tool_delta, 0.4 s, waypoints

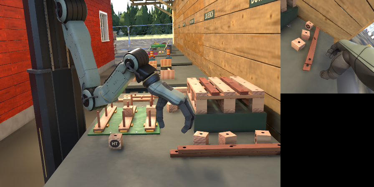R 103 316 867, 0 100 1, 93 0 -37, 68, tips 19 13 149, 27 99 150, 5 99 150, -16 100 146. Base. Camera 459, -1 22 97, 100 5 0

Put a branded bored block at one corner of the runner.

R500500560500500500501t500499500i500500500m500500500r500500500 B500500500
